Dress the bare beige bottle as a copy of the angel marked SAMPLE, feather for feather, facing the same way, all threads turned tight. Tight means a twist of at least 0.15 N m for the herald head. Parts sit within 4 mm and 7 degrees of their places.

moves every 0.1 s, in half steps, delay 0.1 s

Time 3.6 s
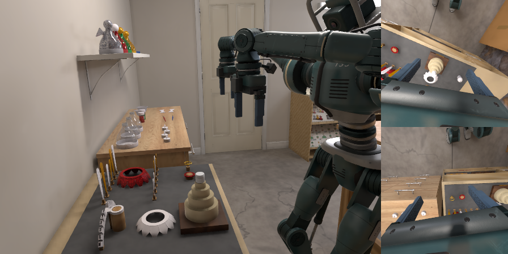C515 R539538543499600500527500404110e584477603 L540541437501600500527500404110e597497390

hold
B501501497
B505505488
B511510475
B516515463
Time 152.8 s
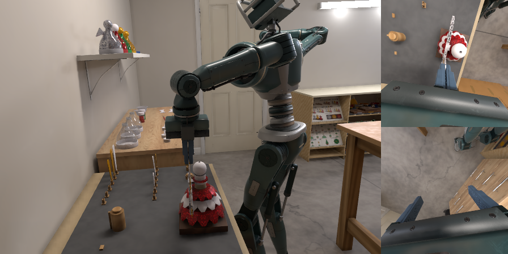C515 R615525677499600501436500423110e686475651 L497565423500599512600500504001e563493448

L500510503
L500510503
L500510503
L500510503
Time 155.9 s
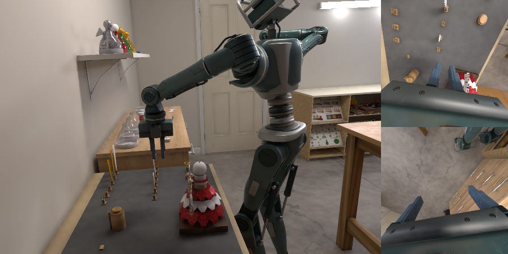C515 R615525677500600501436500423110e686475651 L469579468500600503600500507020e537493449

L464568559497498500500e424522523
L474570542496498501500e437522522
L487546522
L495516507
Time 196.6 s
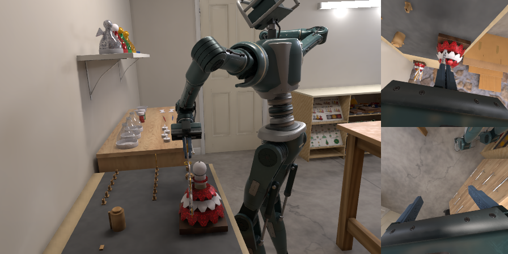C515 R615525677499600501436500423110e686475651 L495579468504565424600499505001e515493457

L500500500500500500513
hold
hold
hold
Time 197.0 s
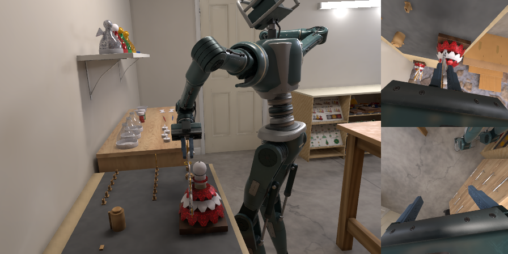C515 R615525677499600501436500423110e686475651 L495579468504565424600500505014e515493457

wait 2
L498484518
L494470541503500500506
L476472570517500501500
L457484590531498502500
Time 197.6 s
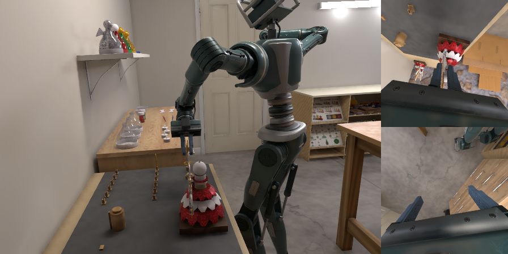C515 R615525676500600501436500423110e686475651 L495575472504566425600500505017e514494457

L442496597538498503500
L435506599540498502500
L432514598540498502500
L432518598540498502500
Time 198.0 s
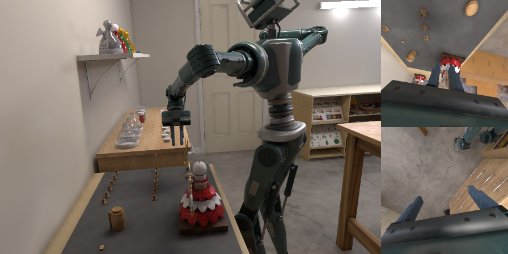C515 R615525676500600501436500423110e686475651 L484574492503583444600500506020e510498459

L433524596541498504500
L433528596539498505500
L433536593539498505500
L436546587541498504500
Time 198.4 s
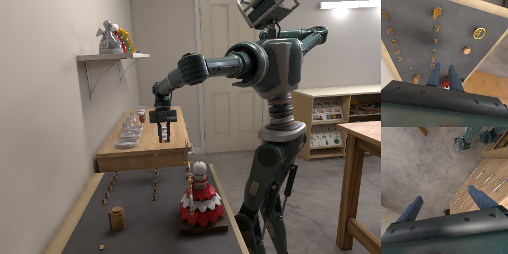C515 R615525676499600501436500423110e686475651 L469579512502595470600500508020e502505465

L449562572538498503500
L462570553532498503500
L480548529521500503500
L494520508
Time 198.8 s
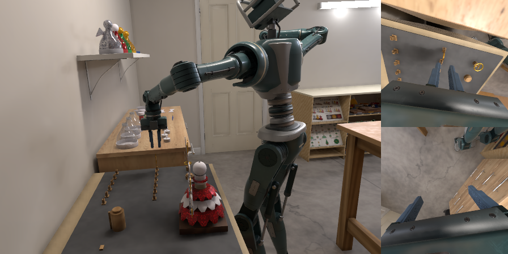C515 R615525677499600501436500423110e686475651 L458591528501600496600499510020e496510471

hold
hold
hold
hold
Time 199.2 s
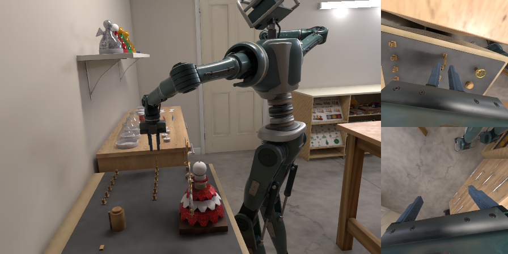C515 R615525677499600501436500423110e686475651 L457593529500600500600500509020e496510471

hold
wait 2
L501518499
L501534499
L501540501
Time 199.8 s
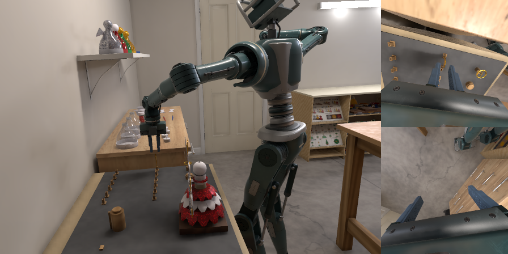C515 R615525677499600501436500423110e686475651 L458596529500600500600500509020e496511471

L499536501
L500524500
hold
hold
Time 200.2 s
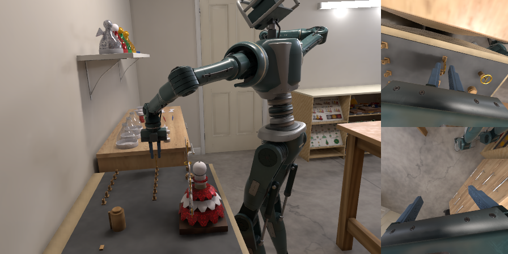C515 R615525677500600501436500423110e686475651 L458602529500600500600500509020e495513473

L500498500500500500480
hold
hold
hold
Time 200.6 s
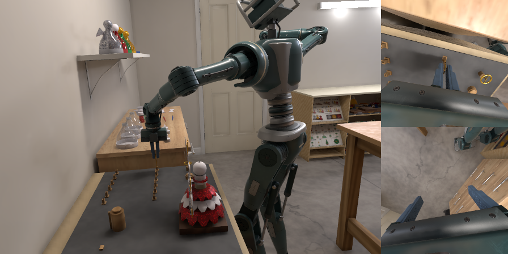C515 R615525677499600501436500423110e686475651 L458602529500600500600500509003e495513473

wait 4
L499500501
hold
hold
hold
L501480501
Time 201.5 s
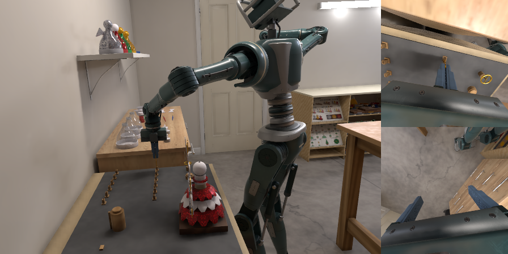C515 R615525676499600501436500423110e686475651 L457602529500600500600500509001e494513473

L501458501
L500442500
L502434496500500500500
L514428482486500499500
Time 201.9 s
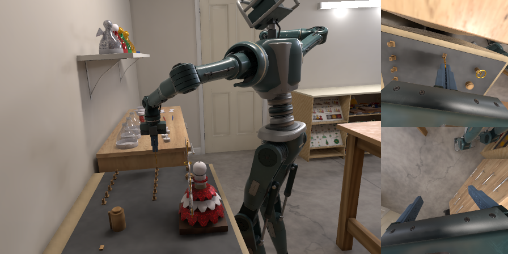C515 R615525677499600501436500423110e686475651 L457593529500600500600500509001e496511471

L529426463469500498500
L546440443460502498500
L558462427459502496500
L564480418458502495500
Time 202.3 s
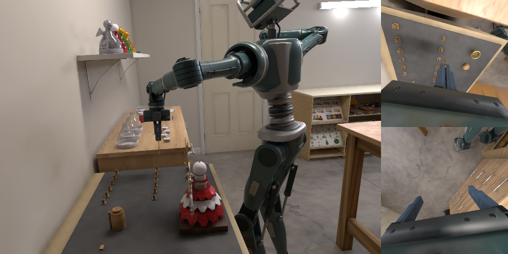C515 R615525677500600501436500423110e686475651 L465579521501598479600501508001e498507468

L565490417458500495500
L564498416459500496500
L561504415459502496500e516494485
L560510414459502496500e511498488
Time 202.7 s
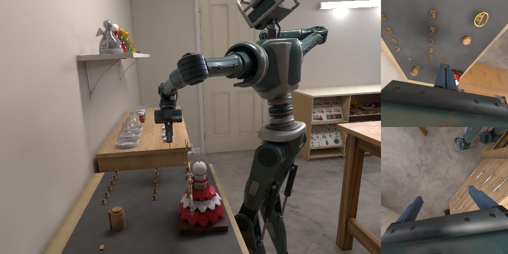C515 R615525677500600501436500423110e686475651 L478577503503587451600501507001e503504464

L558514415459502496500e510498491
L553516415460502498500
L550522415459502496500
L537526416460500498500
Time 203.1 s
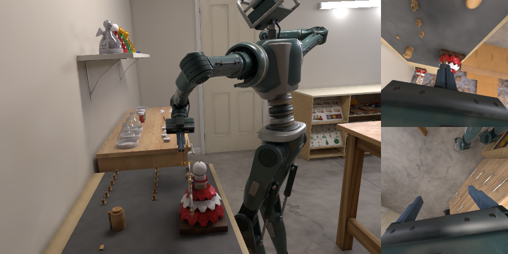C515 R615525677499600501436500423110e686475651 L490580485503569428600501505001e505503462

L527528422465500497500
L514518453479502497500
L505506485
L501500499499500501500
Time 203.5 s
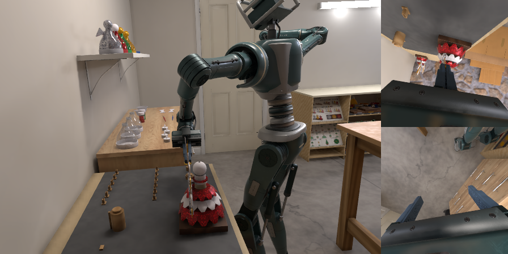C515 R615525676500600501436500423110e686475651 L495584472503553415600500504001e504505463

hold
hold
hold
L500502500500500497500
L500506497
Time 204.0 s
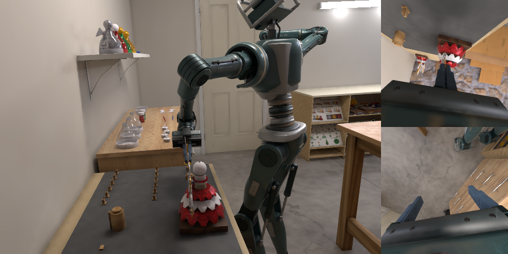C515 R615525677499600501436500423110e686475651 L495584472503552415600500504001e504505463

L500506492
L502506490
L502506490
L499506490
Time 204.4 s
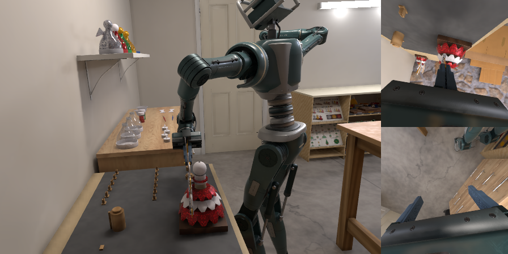C515 R615525676499600501436500423110e686475651 L495586470504552415600499504001e504505463

L499506490
L501506489
L502506490
L500506492
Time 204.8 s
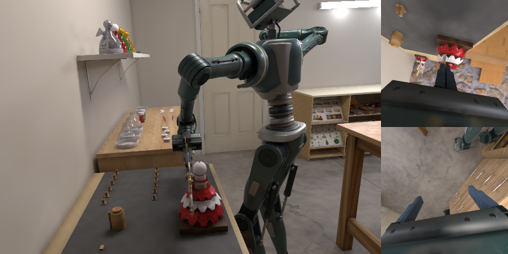C515 R615525676500600501436500423110e686475651 L495587468504552415600499504001e504504463

hold
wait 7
L497500500
hold
L497500500
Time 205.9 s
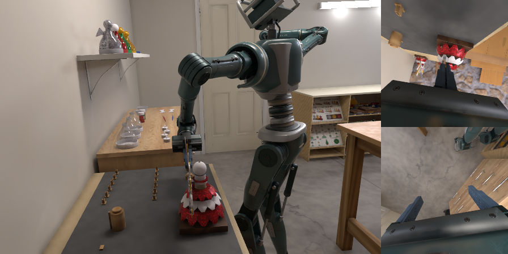C515 R615525677499600501436500423110e686475651 L495587467504552415600499504001e504504463

hold
hold
L497500500
hold
L497500500
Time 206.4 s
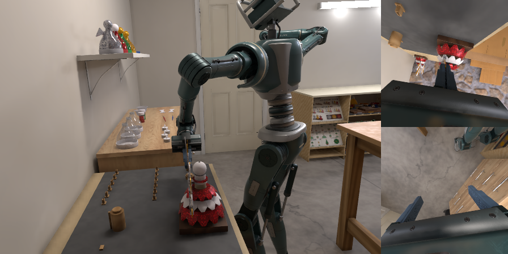C515 R615525677499600501436500423110e686475651 L495587467504552415600499505001e504504463

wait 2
L497500500500502500513
hold
L500500500500500500500
hold
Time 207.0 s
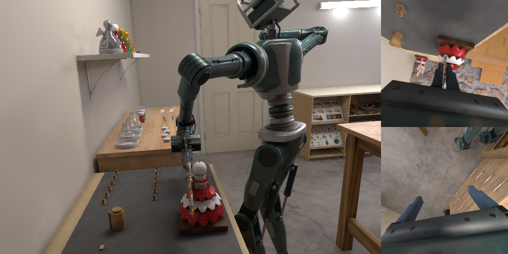C515 R615525677500600501436500423110e686475651 L494587467504552415600499504013e504504463

hold
hold
L500488521
L499476544503500500534
L497472562515500502500
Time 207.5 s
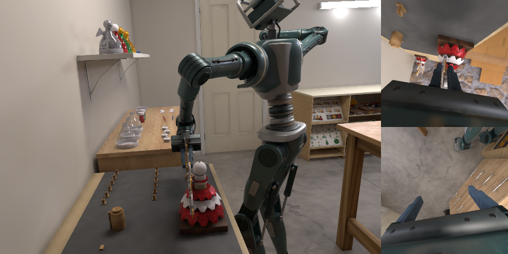C515 R615525676499600501436500423110e686475651 L494586469504552415600499504014e504504463

L496476571531498502500
L499484576538498503500
L498494582540498502500
L497502583540498502500
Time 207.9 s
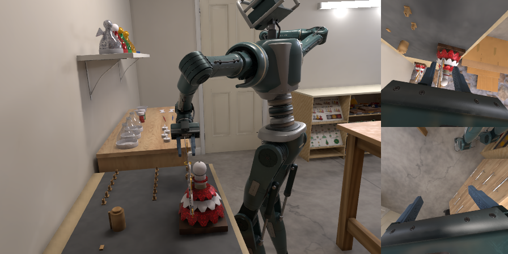C515 R615525677499600501436500423110e686475651 L494581483504568426600500505044e505503462

L495508585540498502500
L498516585541498504500
L500524584541498504500
L499532579540498502500
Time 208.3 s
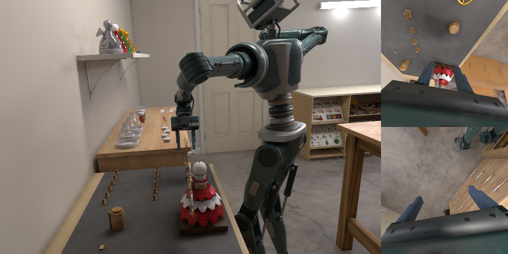C515 R615525677500600501436500423110e686475651 L493583501503586449600500506048e505503463

L497538578540498502500
L498548572540498502500
L498556561540498502500
L499564547541498504500
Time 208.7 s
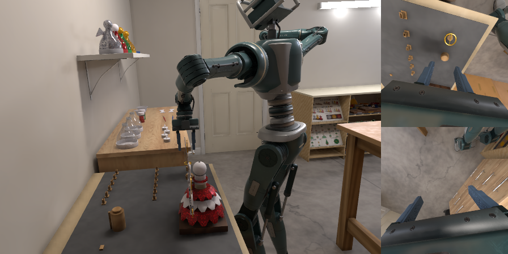C515 R615525677500600501436500423110e686475651 L493591518502597475600500508048e503505464

L500564533538498503500
L501542516524500503500
hold
hold
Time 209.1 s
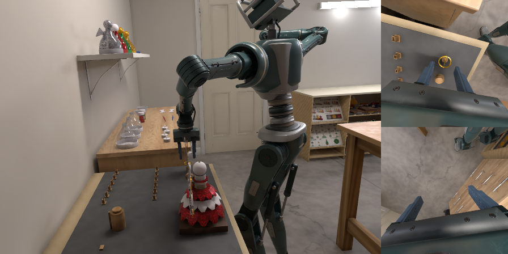C515 R615525676499600501436500423110e686475651 L493603525500600500600500509048e503505464

L500500500
L500504500
L500516503
L503528506
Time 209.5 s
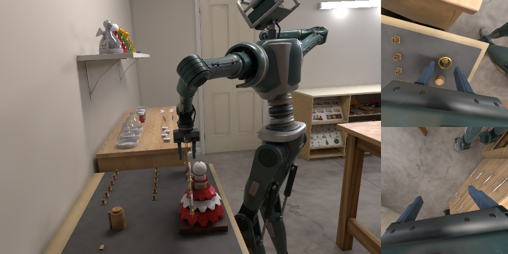C515 R615525677499600501436500423110e686475651 L493604525500600500600500509048e503505464

L501532504
L501528501
hold
L500504500
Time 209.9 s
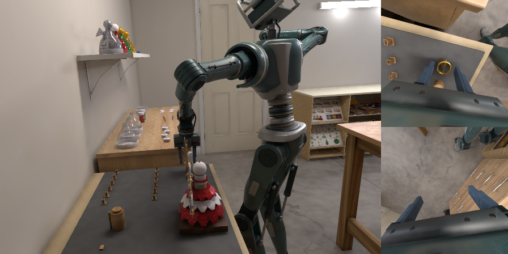C515 R615525677500600501436500423110e686475651 L493610526500600500600500509048e500509466

hold
L500500500500500500482
hold
hold
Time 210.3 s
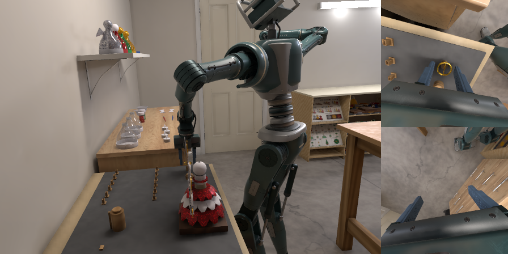C515 R615525677499600501436500423110e686475651 L493610526500600500600500509042e500509467

hold
hold
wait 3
L500480500
L500460500
